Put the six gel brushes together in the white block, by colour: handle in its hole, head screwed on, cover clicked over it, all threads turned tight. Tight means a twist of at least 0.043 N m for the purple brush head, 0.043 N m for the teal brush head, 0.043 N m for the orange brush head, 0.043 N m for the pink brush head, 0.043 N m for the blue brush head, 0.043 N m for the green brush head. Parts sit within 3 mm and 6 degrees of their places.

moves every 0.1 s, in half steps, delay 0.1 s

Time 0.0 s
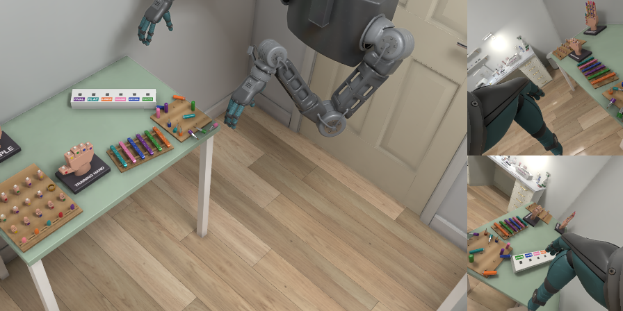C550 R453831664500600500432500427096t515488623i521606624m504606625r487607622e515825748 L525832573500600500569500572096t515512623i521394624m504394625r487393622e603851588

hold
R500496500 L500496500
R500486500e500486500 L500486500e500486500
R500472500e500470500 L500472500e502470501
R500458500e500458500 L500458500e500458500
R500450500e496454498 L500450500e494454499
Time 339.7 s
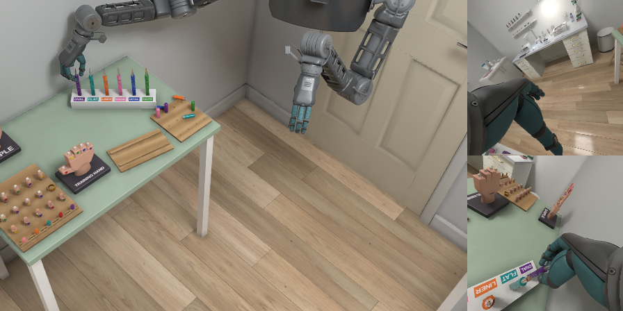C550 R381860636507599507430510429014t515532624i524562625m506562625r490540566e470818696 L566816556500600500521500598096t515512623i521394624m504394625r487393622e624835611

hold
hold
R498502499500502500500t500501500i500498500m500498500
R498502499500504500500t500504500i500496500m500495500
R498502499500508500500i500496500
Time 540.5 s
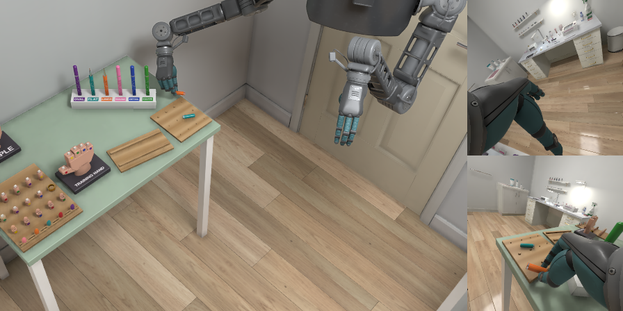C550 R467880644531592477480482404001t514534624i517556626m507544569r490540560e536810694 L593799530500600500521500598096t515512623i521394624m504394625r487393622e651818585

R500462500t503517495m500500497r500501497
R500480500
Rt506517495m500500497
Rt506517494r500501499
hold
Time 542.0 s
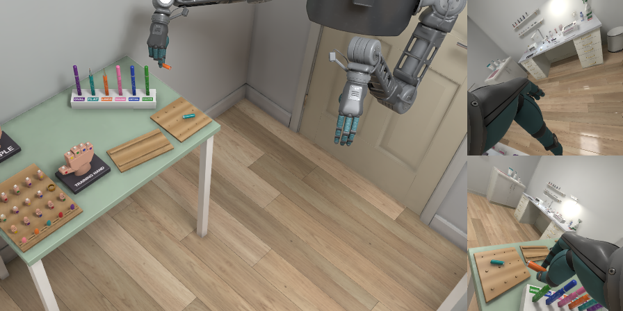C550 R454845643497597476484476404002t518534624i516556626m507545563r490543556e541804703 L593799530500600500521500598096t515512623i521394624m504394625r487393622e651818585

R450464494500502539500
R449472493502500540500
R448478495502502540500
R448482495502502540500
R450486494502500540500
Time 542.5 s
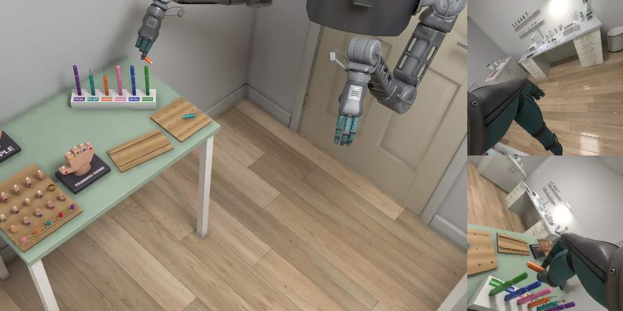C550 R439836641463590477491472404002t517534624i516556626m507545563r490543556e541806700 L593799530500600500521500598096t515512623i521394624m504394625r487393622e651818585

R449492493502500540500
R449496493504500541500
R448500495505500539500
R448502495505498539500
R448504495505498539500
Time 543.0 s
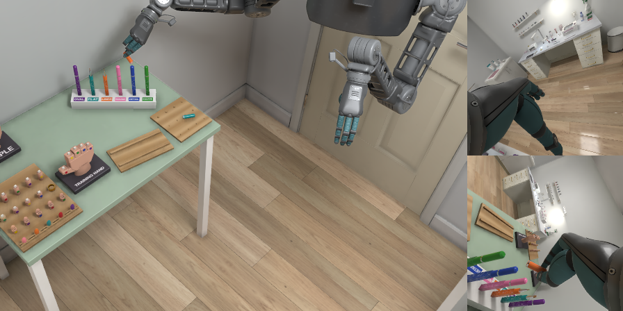C550 R425834640434572479502474404002t517534624i516556626m507545563r490543556e540812694 L593799530500600500521500598096t515512623i521394624m504394625r487393622e651818585

R449508493505498539500t499513496
R449514493505498539500
R449518493505498539500
R454524495506498536500
R462526497506498531500
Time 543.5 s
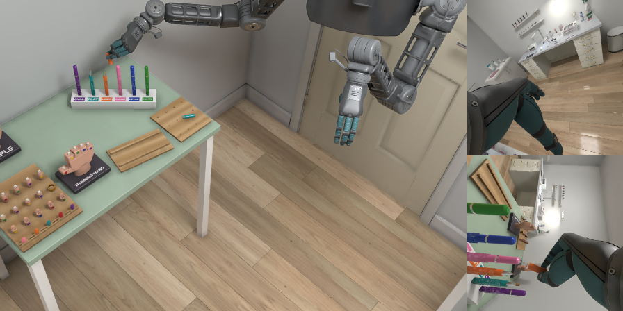C550 R410836638414546480512479403002t515534624i516556626m507545563r490543556e536818683 L593799530500600500521500598096t515512623i521394624m504394625r487393622e651818585

R478524499505498519500
R491518500
R499510502
hold
hold
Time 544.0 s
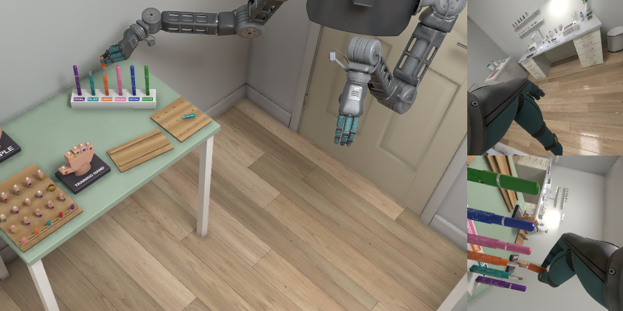C550 R406840638409536480515483403002t515534624i516556626m507545563r490543556e534821676 L593799530500600500521500598096t515512623i521394624m504394625r487393622e651818585

R503504499508500506500
R503506499515500511500
R503506499514500513500
R503502499509500508500
R501502498505500504500
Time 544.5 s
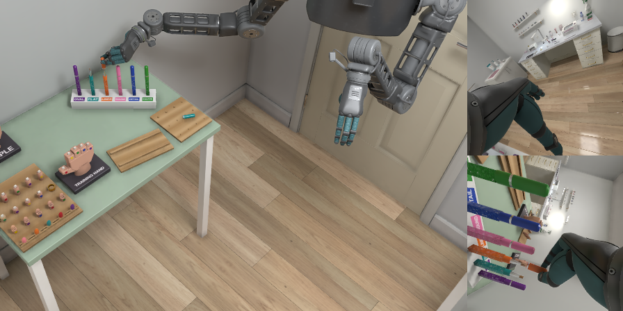C550 R407841638407531483516492402002t515534624i516556626m507545563r490543556e535821676 L593799530500600500521500598096t515512623i521394624m504394625r487393622e651818585

hold
Rt502513496
hold
hold
R499502502501500503500
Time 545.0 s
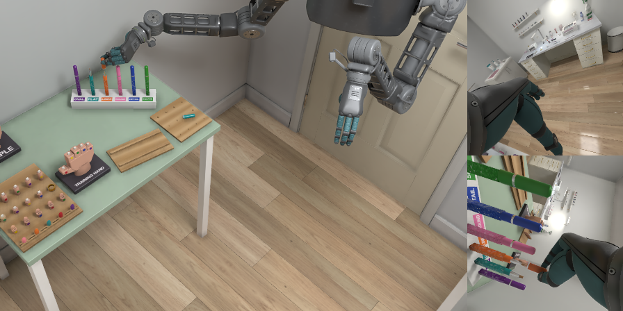C550 R407841638406531483516494401002t515534624i516556626m507545563r490543556e535821676 L593799530500600500521500598096t515512623i521394624m504394625r487393622e651818585

R499504502
R500506500
R500508500
R500512500
R500514500
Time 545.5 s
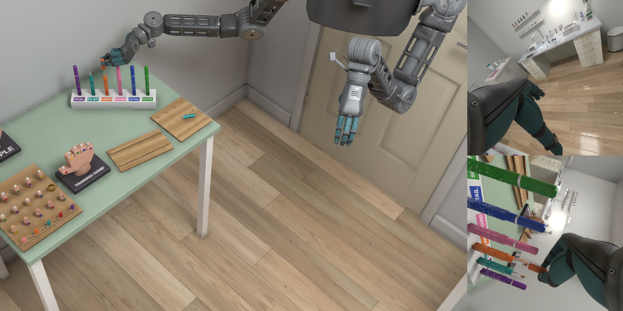C550 R407843638406530483516494401002t515534624i516556626m507545563r490543556e536822675 L593799530500600500521500598096t515512623i521394624m504394625r487393622e651818585

R500518500
R500520500
R500520500
R500520500
R500518500
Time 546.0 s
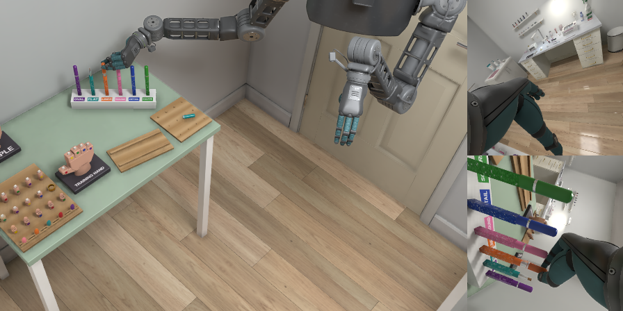C550 R406847638406529483516494401002t515534624i516556626m507545563r490543556e535822673 L593799530500600500521500598096t515512623i521394624m504394625r487393622e651818585

R500514500
R500510500
R500506500
hold
hold
R502500501500502500500t501507498i501493498
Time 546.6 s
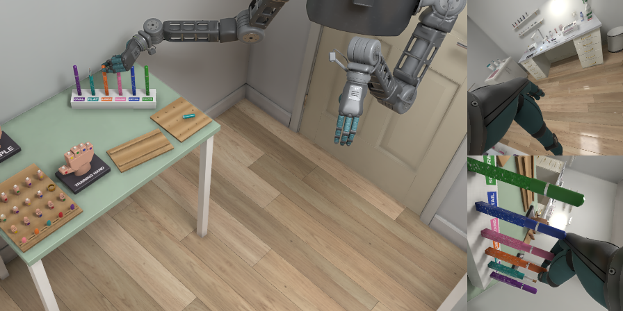C550 R406850638406529483516494401002t515534624i516556626m507545563r490543556e535823672 L593799530500600500521500598096t515512623i521394624m504394625r487393622e651818585

Rt501500500i500499500
Rt500498500i500502500
R498498499501500498500t500496500i499504500
R498496499500508489500t500494500i499508499m500500502r500499503
R497494497501518478500i499508499m500497504r500499505
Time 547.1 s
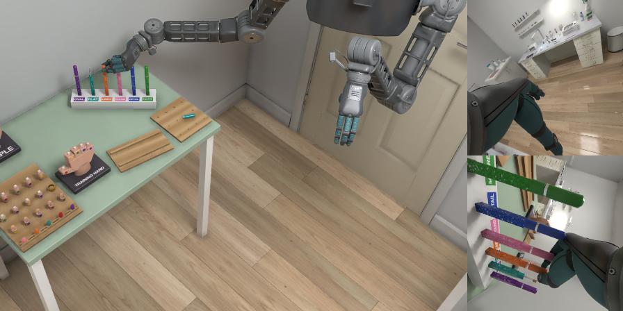C550 R407850638406530484515494401005t515531624i516558626m507545563r490543556e535823672 L593799530500600500521500598096t515512623i521394624m504394625r487393622e651818585

R497492497500524470500t500499500i499505500m500499507r500499505
R496490498498526469500i500501500m500500504r500499506
R496490498498526469500m500500503r500499505
R498492495497526468500m500500502r500499505
R495490496497526468500
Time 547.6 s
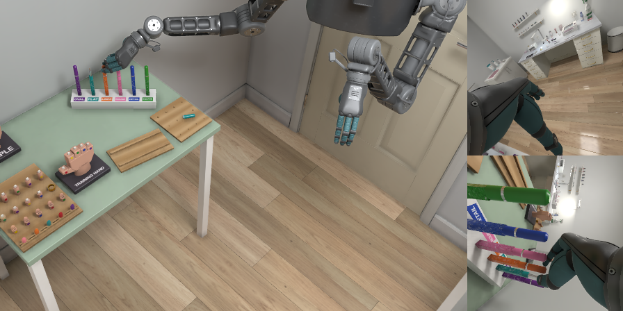C550 R406849638415552502494493400011t515528624i515565625m507543569r490541563e535820678 L593799531500600500521500598096t515512623i521394624m504394625r487393622e651818585

R495492498495526467500m500500502
R494492499494526469500m500500502
R495492498492526468500m499500502
R495492498492524468500m499500502
R494492499492524468500m500500502
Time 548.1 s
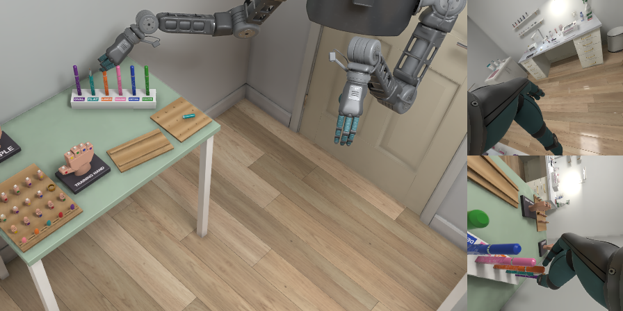C550 R406848638435574516470494405011t515528624i515565625m507543572r490540566e529820674 L593799530500600500521500598096t515512623i521394624m504394625r487393622e651818585

R493492501491524470500m500501502
R494492499490524469500
R494494499488524468500
R494494499488524468500
R495494502487524470500
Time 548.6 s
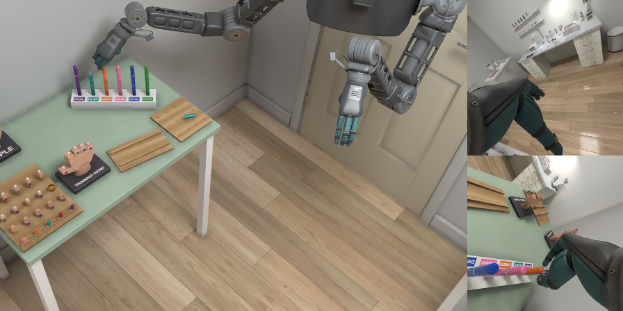C550 R405847638462590520449498414011t515528624i515565625m506543574r490540566e519818668 L593799530500600500521500598096t515512623i521394624m504394625r487393622e651818585

R495492502486524472500
R495494502484522471500
R493494501484522471500
R493494501482522472500
R491496500483522475500
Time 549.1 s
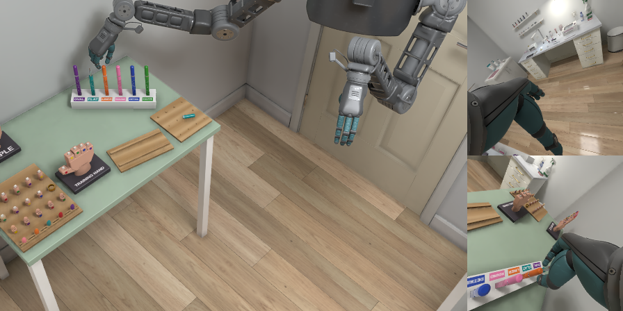C550 R405845638491599512433503426011t515528624i515565625m506544574r490540566e510814663 L593799530500600500521500598096t515512623i521394624m504394625r487393622e651818585

R484496491488514484500
R479496482
R483500484
R494508493
R500512500501500498500
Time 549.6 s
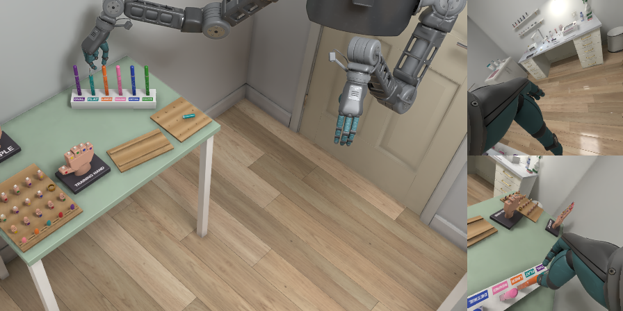C550 R402844635505600503426506433011t515528624i515565625m506544574r490540566e503810660 L593799530500600500521500598096t515512623i521394624m504394625r487393622e651818585

R504514502
R504518502
R507524503t501500500
R512530503
R514534504
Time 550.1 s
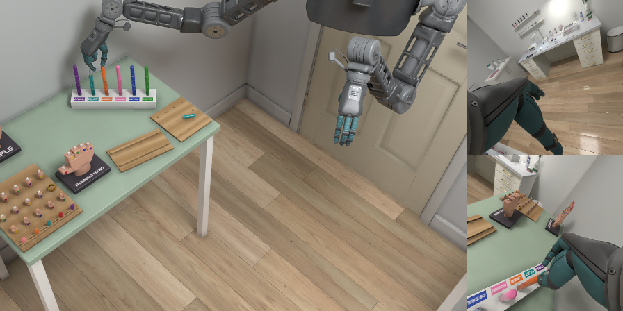C550 R401846635505600504426506433010t514529624i515565625m506544574r490540566e503810660 L593799530499600500521500598096t515512623i521394624m504394625r487393622e651817585

R514538502
R514540502500500496500
Rt503500501
R517540501499500497500
Rt504499502
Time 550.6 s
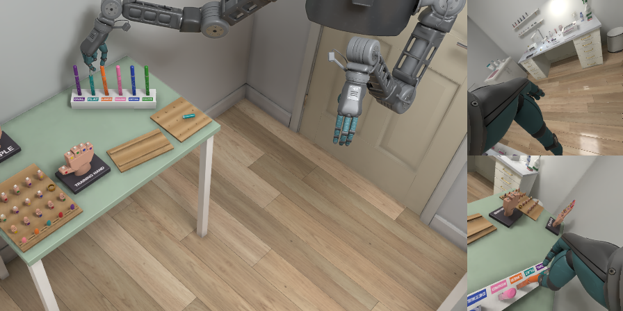C550 R401846636506600505426507433010t513529623i515565625m506544574r490540566e503809660 L593799531499600500521500598096t515512623i521394624m504394625r487393622e652818585

hold
hold
Rt505498502
hold
hold
hold
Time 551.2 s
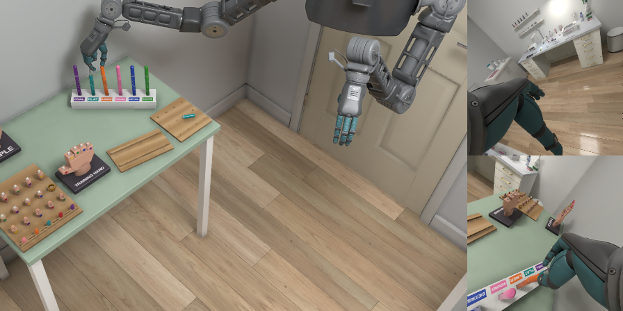C550 R401846636505600505426507433010t514530624i515565625m506544574r490540566e503810660 L593799531499600500521500598096t515512623i521394624m504394625r487393622e651818585

Rt504498501
R521540498
R522540494
R521540492t504498501
R521540492
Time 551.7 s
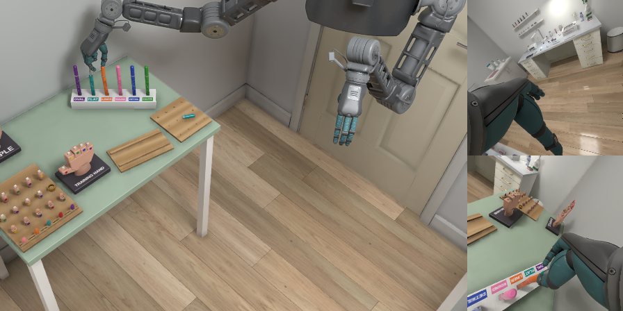C550 R401846635505600505426507433011t515528625i515565625m506544574r490540566e503810660 L593799531499600500521500598096t515512623i521394624m504394625r487393622e651818585

R521540492
R521540492t504500501
R521540492
R520540494
R519540495t505501501
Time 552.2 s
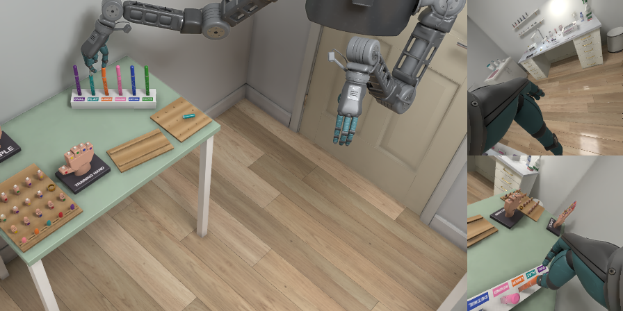C550 R402846633505600505426507433012t515527625i515565625m506544574r490540566e504810659 L593799531499600500521500598096t515512623i521394624m504394625r487393622e651818585

hold
Rt505502500
Rt505503500
hold
R514540502t505503500
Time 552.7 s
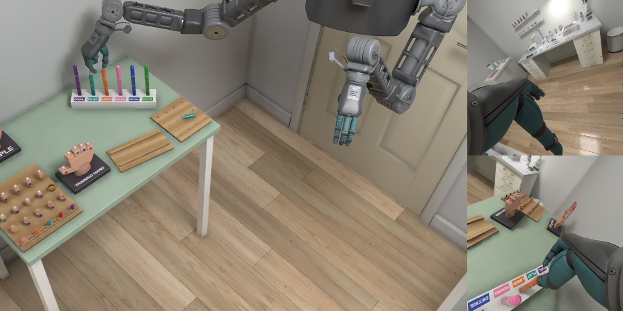C550 R402846633506600505426508433012t515527625i515565625m506544574r490540566e504811659 L593799531499600500521500598096t515512623i521394624m504394625r487393622e651818585

R511540505t505503500
R510540507
R510540507t503503500
R510540507
R508540506t501502501
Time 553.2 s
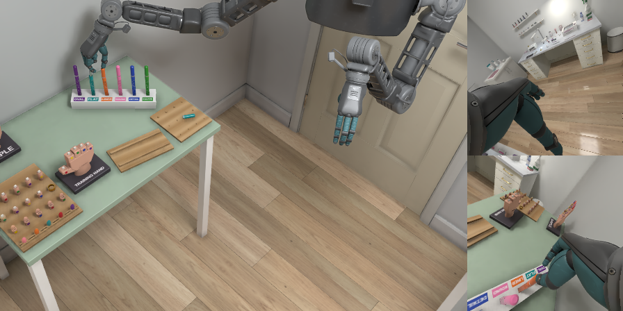C550 R401846633506600505426508433011t518529624i515565625m506544574r490540566e503810659 L593799531499600500521500598096t515512623i521394624m504394625r487393622e651818585

R508540506t500502501
R508540506
R510540507t499502500
R510540507t498502500
Rt497502500
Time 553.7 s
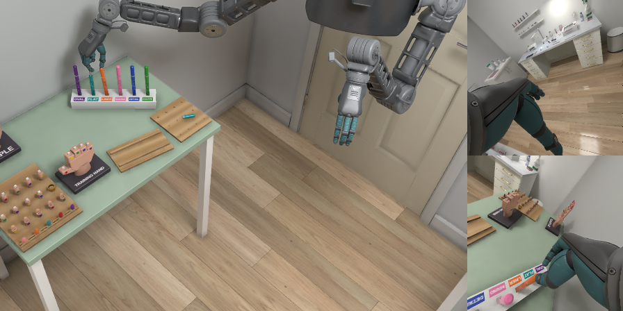C550 R399846634506600505426508433010t519529625i515565625m506544574r490540566e501808659 L593799530499600500521500598096t515512623i521394624m504394625r487393622e651818585

Rt496502500
R514540504t495502500
Rt494502500
hold
Rt494502500
